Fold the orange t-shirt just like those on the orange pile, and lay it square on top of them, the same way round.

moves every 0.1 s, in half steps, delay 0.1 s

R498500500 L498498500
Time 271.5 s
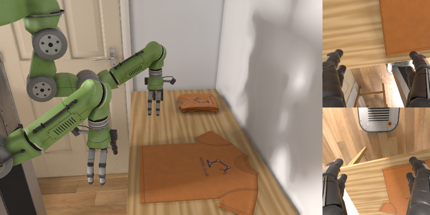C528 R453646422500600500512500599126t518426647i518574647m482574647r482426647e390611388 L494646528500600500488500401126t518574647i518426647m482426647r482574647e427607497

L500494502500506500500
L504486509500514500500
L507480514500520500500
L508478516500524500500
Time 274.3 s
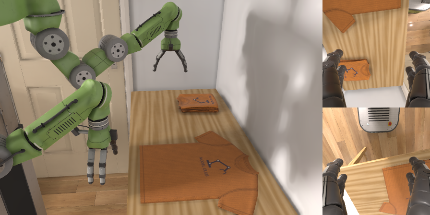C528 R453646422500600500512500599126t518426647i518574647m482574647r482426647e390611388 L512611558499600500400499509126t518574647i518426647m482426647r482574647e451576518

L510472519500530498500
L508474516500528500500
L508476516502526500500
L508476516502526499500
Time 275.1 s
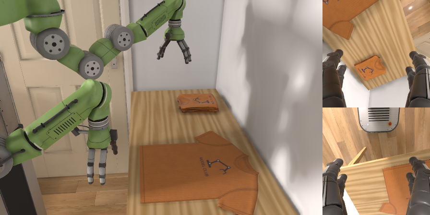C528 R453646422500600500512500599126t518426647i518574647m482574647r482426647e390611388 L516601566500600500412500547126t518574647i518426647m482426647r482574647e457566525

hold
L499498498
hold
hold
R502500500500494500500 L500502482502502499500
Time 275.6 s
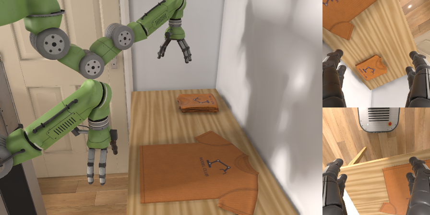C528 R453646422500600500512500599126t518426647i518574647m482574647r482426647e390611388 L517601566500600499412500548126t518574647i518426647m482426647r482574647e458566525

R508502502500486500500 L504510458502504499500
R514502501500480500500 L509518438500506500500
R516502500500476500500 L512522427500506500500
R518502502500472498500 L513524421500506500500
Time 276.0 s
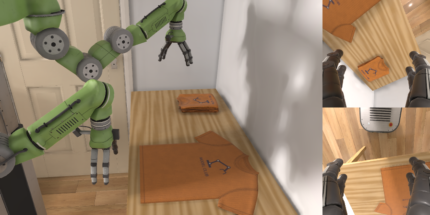C528 R455646422500600500503500600126t518426647i518574647m482574647r482426647e391611388 L518603559500600500414500550126t518574647i518426647m482426647r482574647e457569520

R517502504502470499500e517506508 L514526417498508501500
R519502505500470498500e522508512 L513526413498508501500e503506478
R522504503500470500500 L514528409500508500500
R522504503500468500500 L517528407500508498500
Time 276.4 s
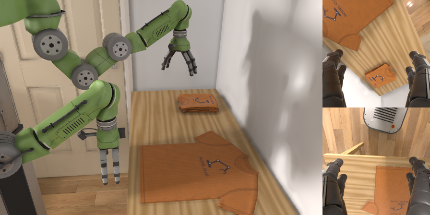C528 R460647423500600500482500598126t518426647i518574647m482574647r482426647e395611390 L521609542500600500416500555126t518574647i518426647m482426647r482574647e456573511

R522504503500466500500 L515530405500508500500
R521502505500466498500 L515528405500508500500
R522502503500468498500 L517528407500508500500
R520504503500470498500 L516528409498508500500
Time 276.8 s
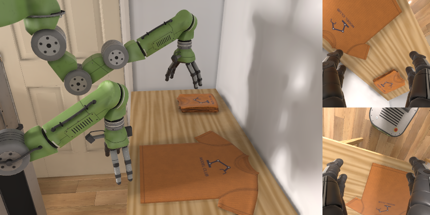C528 R466648425500600500455500590126t518426647i518574647m482574647r482426647e401611393 L526616520500600501420500560126t518574647i518426647m482426647r482574647e455579499

R519504505500470500500 L516528411498508501500
R519502505500470500500 L515526415498508500500
R517500504502472499500 L513524421500508500500
R516502504502476499500 L509522428500508500500
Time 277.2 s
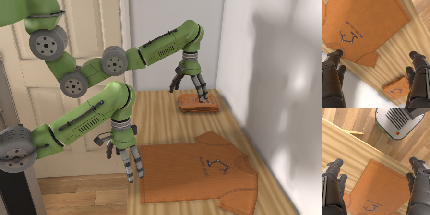C528 R470649426499600499437500577126t518426647i518574647m482574647r482426647e404610394 L530623502500600501424500565126t518574647i518426647m482426647r482574647e456583491

R514502503500478498500 L510518434498506500500
R510500500500484498500 L506514452498504500500
Re511514505 Le506516491
R498500500500498500500
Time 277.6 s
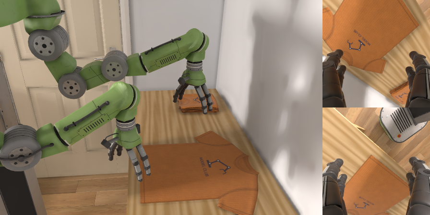C528 R473650426500600500427500568126t518426647i518574647m482574647r482426647e406610395 L532626490500600500426499568126t518574647i518426647m482426647r482574647e458585487

L498498501
hold
R498504500e504512501 L498504500
R499518498e504526501 L498518500
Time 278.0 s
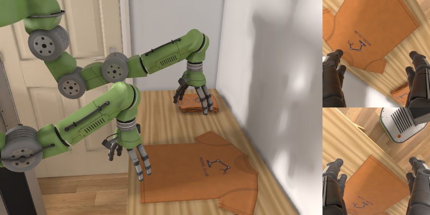C528 R473650426500600500426500568126t518426647i518574647m482574647r482426647e406610395 L532626490500600500426500568126t518574647i518426647m482426647r482574647e458586487

R499536498e504540501 L499534498
R498546500e502548500 L499546498e500548498
R498550500e502552500 L496550499e500554500
R498546500e502548500 L496546499e500550500
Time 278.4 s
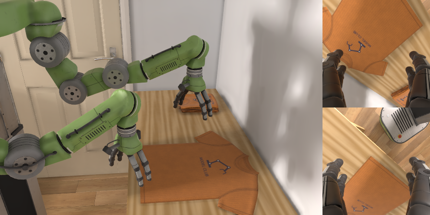C528 R473658426500600500426500568126t518426647i518574647m482574647r482426647e407621395 L532635490500600500426500568126t518574647i518426647m482426647r482574647e458596487

R498534500e500534500 L498532500e502534500
R496516499e500516500 L498516500
Re500504500
hold
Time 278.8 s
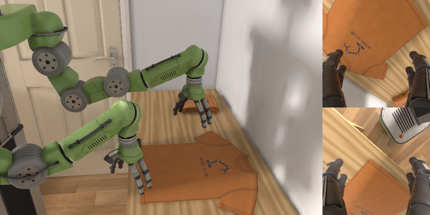C528 R473664426500600500426500568126t518426647i518574647m482574647r482426647e407625395 L532641490500600500426500568126t518574647i518426647m482426647r482574647e458600487

R498500500
hold
hold
B500503497
B500510489
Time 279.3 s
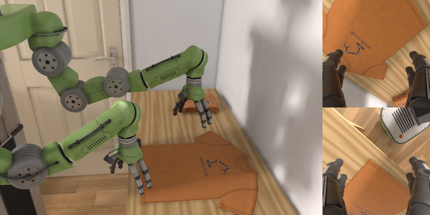C528 R473664426500600500426500568126t518426647i518574647m482574647r482426647e407625395 L532641490500600500426500568126t518574647i518426647m482426647r482574647e458600488

B501519479
B502528470
B503535462
B503542454
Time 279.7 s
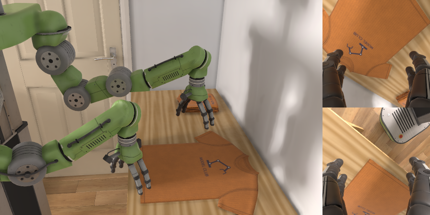C528 R473664427500600501430500572126t518426647i518574647m482574647r482426647e405626401 L535641487500600501430500572126t518574647i518426647m482426647r482574647e462600490

B504549448
B504554442
B505558437
B506561433
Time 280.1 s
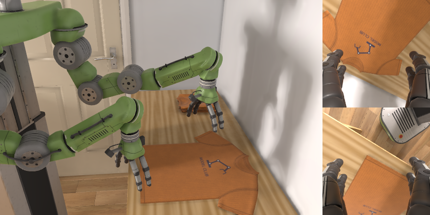C528 R475664434500600500444500583126t518426647i518574647m482574647r482426647e404626421 L547641482500600500444500583126t518574647i518426647m482426647r482574647e476600498

B506563431
B506564430
B506564431
B506562433
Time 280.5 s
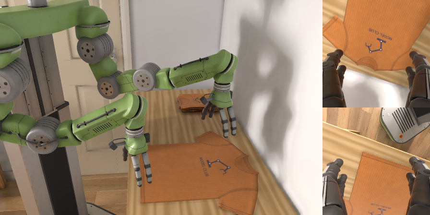C528 R479664439500600500459500591126t518426647i518574647m482574647r482426647e405626437 L558641474500600500459500591126t518574647i518426647m482426647r482574647e489600501

B506559436
B505555440
B504550445
B503544452
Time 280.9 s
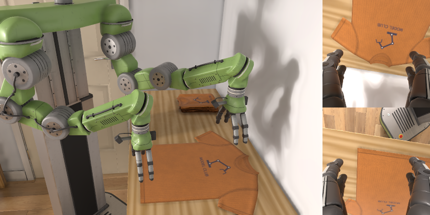C528 R483664444500600500477500597126t518426647i518574647m482574647r482426647e411626456 L568641464500600500477500597126t518574647i518426647m482426647r482574647e505600503

L494496499 B503537460
B502529468
B501521477
B501513486
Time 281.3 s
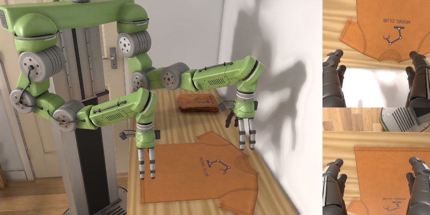C528 R487664447500600500489500599126t518426647i518574647m482574647r482426647e416626467 L573641456500600500489500599126t518574647i518426647m482426647r482574647e515600503

hold
hold
hold
hold
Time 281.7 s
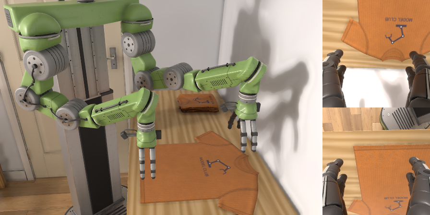C528 R487664447500600500492500600126t518426647i518574647m482574647r482426647e417626470 L573641454500600500492500600126t518574647i518426647m482426647r482574647e517600502

hold
hold
hold
hold
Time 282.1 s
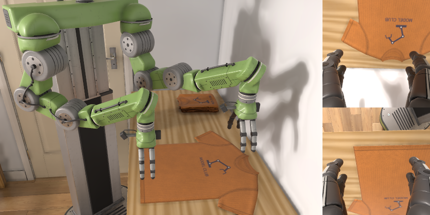C528 R487664447500600500492500600126t518426647i518574647m482574647r482426647e417626470 L573641454500600500492500600126t518574647i518426647m482426647r482574647e517600502

hold
R498504501t500504500i500496500m500496500r500504500 L500508500t500496500i500504500m500504500r500496500
R498508501t500509500i500491500m500491500r500509500 L504518501t500490500i500510500m500510500r500490500
R498512501t500512500i500488500m500488500r500512500 L505524503t500488500i500512500m500512500r500488500
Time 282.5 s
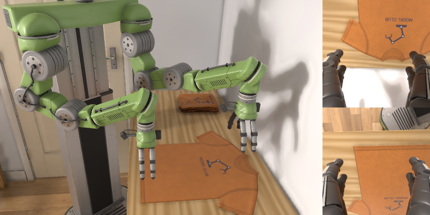C528 R487665447500600500492500600126t518427647i518573647m482573647r482427647e417626470 L573642454500600500492500600126t518573647i518427647m482427647r482573647e517601502

R500512502t500510500i500489500m500489500r500511500 L505524503t500490500i500511500m500511500r500489500
R500512502t500507500i500489500m500489500r500511500 L508526502t500493500i500511500m500511500r500489500
R498514501t500505500i500489500m500489500r500511500 L508528502t500494500i500511500m500511500r500489500
R498516501t500505500i500489500m500489500r500511500 L508528502t500495500i500511500m500511500r500489500
